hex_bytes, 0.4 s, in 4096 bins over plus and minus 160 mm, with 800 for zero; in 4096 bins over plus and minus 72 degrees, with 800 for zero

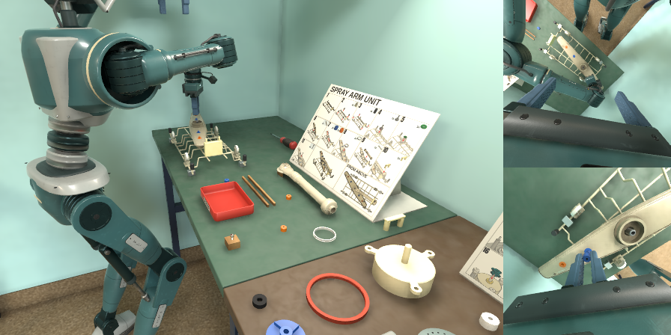R -228 346 1301, 0 100 0, -9 0 -100, 14. L -254 -27 1172, -2 100 1, -76 -2 65, 110. Base. Camera 466, 0 42 91, 100 0 0

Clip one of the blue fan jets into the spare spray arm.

7F67F482C7FF7F2801FFC800800800800800800000800800800
